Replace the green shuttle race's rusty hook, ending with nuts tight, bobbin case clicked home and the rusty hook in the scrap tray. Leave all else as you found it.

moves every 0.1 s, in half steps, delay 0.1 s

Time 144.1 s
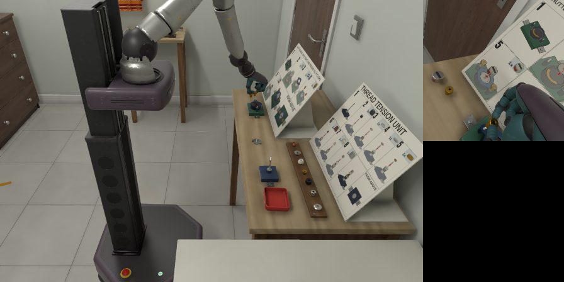C535 R553674592500600507591497540004t517533606i518559608m506545563r490543556l478542551e502543548

R492516556506550501500e380548644
R491528552504546499500
R493536550504542499500
R494544542504532499500
R496548533504522497500
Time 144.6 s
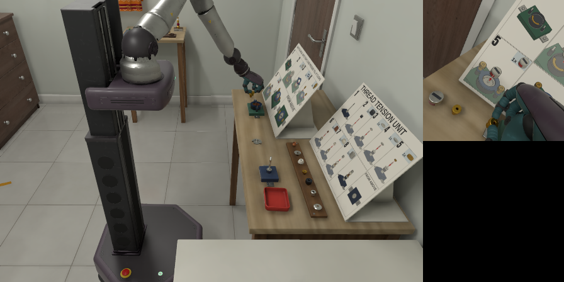C535 R552680603501600510600498506004t517533606i518559608m506545563r490543556l478542551e474558581

R498542521504512497500
R498536509
R498526500
R499520496t500506497i502492495
R499512496t500502499i501497498
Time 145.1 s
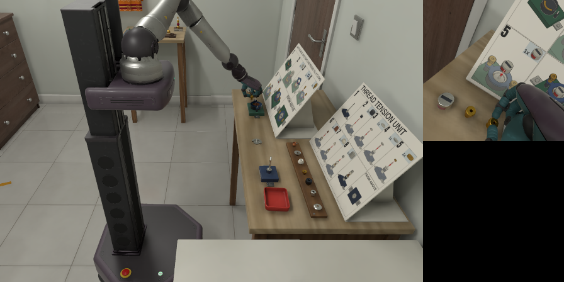C535 R552688606503599511600497501004t517533606i518559608m506545563r490543556l478542551e466570587

Rt500499500i500501500
Rt500496500i499503500
Rt500494500i499505500
Rt500492500i499510499m500499505r500498504l500499504
Rt500495500i499507499m500498507r500499504l500499503
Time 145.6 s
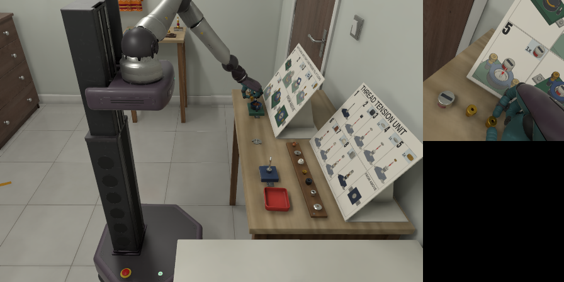C535 R552689606503599511600497501012t517528606i518565608m506545564r490543556l478541551e467570587

Rm500498507r500498507l501498506
Rm500500506l500500503
Rm500500505r500500504l500500503
Rr500500502l500500502
Rr500500502
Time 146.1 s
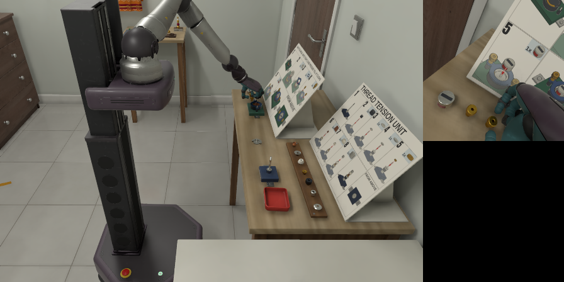C535 R552689606503599511600497501016t517525606i517569607m506543574r490541564l478540558e467570587

hold
Rr500500502l500500501
hold
R497492496
R497482496l501499501
R497468496t498490503i498511503r500499500
R499454492
R500444478498500500500t498490502
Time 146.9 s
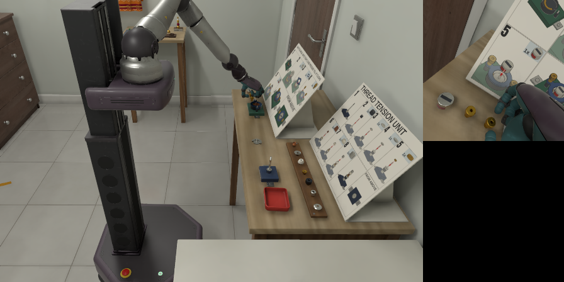C535 R552686606503599511600497501023t516520608i516574609m506543574r490540566l479539560e465568587

R500436457494500501500t499495501
R503444430490500502500i500501500
R505460407488500502500
R508480399486500503500
R506494403488500502500
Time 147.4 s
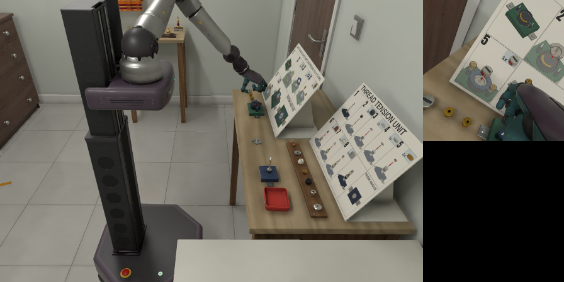C535 R552675595502600506600498501034t515513609i515580610m506543574r490540566l479539560e469555581

R504506422491500504500
R502512443493500503500e552480464
R499512464e535494479
hold
R498502490
